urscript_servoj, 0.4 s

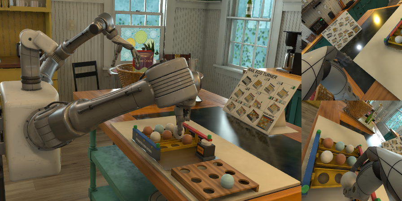R joints 113 75 -100 125 108 -39 8, 568 -141 127, -1 -1 -100, 50 87 -1, 24, tips 14 22 134, 17 75 135, 7 49 68, -11 46 61. L joints 68 88 -22 117 100 -90 31, 543 360 296, 0 0 -100, -94 34 0, 104, tips 9 10 133, 25 -112 135, 6 -113 135, -11 -113 131. Torso joints 570. Base. Camera -71 -1136 561, 44 86 -27, 89 -44 4
servoj([1.9796, 1.3044, -1.7513, 2.1781, 1.8796, -0.6766, 0.1386]) # right
rq_move(197) # right
set_thumb([0.014, 0.022, 0.134]) # right
set_index([0.017, 0.075, 0.135]) # right
set_middle([0.007, 0.049, 0.068]) # right
set_ring([-0.011, 0.046, 0.061]) # right
servoj([1.1944, 1.5391, -0.3825, 2.0379, 1.7427, -1.5750, 0.5494]) # left
rq_move(0) # left
set_thumb([0.009, 0.010, 0.133]) # left
set_index([0.025, -0.112, 0.135]) # left
set_middle([0.006, -0.113, 0.135]) # left
set_ring([-0.011, -0.113, 0.131]) # left
set_torso([0.570])
set_base([0.000, 0.000, 0.0000])

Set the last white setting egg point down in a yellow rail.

servoj([1.9541, 1.2319, -1.8030, 2.1911, 1.7369, -0.5896, 0.2621]) # right
rq_move(235) # right
set_thumb([0.014, 0.038, 0.131]) # right
set_index([0.018, 0.060, 0.132]) # right
set_ring([-0.011, 0.045, 0.061]) # right
servoj([1.1948, 1.5402, -0.3810, 2.0370, 1.7450, -1.5749, 0.5492]) # left
set_base([0.000, 0.000, 0.0001])
